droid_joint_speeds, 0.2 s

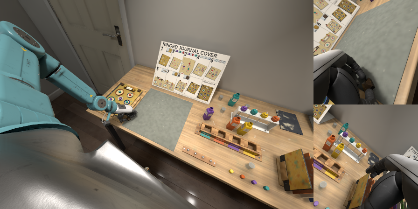R joints 18 53 -3 140 45 -97 39, 400 -305 230, 0 0 -100, 100 0 0, 96, tips 15 -12 123, 21 106 124, 4 106 125. L joints -67 110 6 111 -52 -19 137, 334 390 1, 0 0 -100, -91 42 0, 14, tips 18 -26 107, 17 -68 108, 6 -44 74. Torso joints 350. Base. Head 34 51. Camera 118 42 598, 52 35 -78, 56 -83 0

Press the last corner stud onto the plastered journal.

[0.00, 0.00, -0.01, -0.02, 0.00, 0.01, -0.01, 0.00, 0.000, 0.000, 0.000, 0.000, 0.000, 0.000, 0.000, 0.000, 0.000, -0.01, 0.03, 0.00, -0.01, -0.01, -0.02, 0.04, 0.86, 0.000, -0.005, 0.000, 0.003, 0.007, 0.000, 0.000, 0.000, 0.000, 0.000, 0.000, 0.000, 0.00, 0.00, 0.00]
